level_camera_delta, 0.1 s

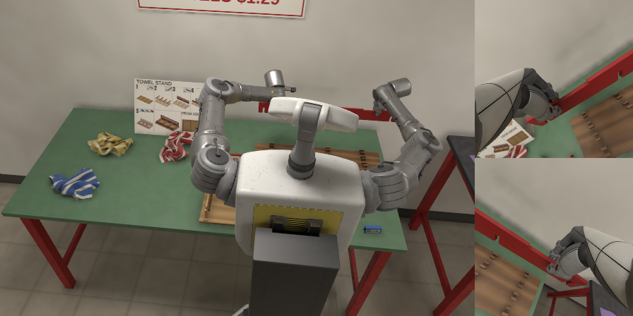R 669 1048 1396, 0 100 0, 10 0 99, 3, tips 17 40 135, 24 60 135, 6 60 136, -12 60 132. L 192 1050 1445, 0 100 0, -10 0 -100, 3, tips 17 -40 135, 25 -59 136, 7 -60 135, -12 -59 132. Base. Camera 1363, 1 70 72, 100 -1 0

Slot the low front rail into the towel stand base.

R498500498500500500497t499517494i499494498m500494497r500496498 L498499498500500500497t501483494i498509496m500504498r501504499 B500500500
